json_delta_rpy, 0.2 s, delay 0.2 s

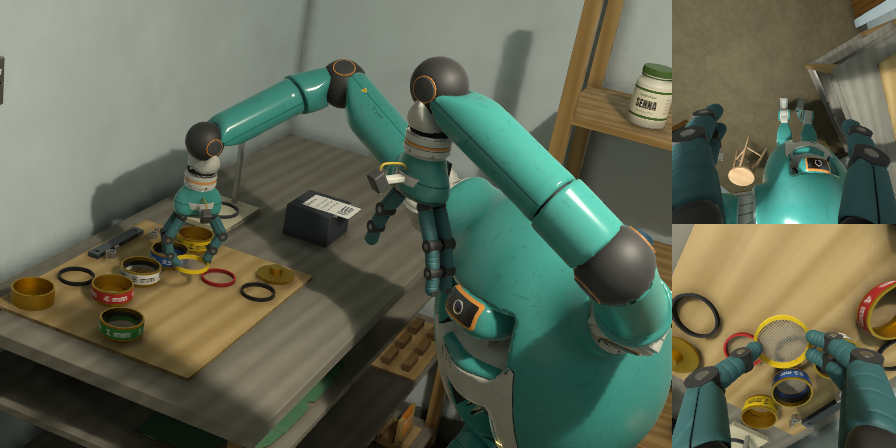R 370 -552 882, 0 -1 -100, 98 -20 0, 47, tips 0 -33 145, 12 32 146, -12 32 147. L 423 121 1205, 0 0 -100, 0 -100 0, 126, tips 0 75 145, 12 -74 147, -12 -74 147. Base. Camera 1266 1095 1774, -55 -74 -39, -83 54 15

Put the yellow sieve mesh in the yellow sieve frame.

{"right": {"position": {"x": -24.2, "y": -40.7, "z": -1.0}, "grip": 0.26}}
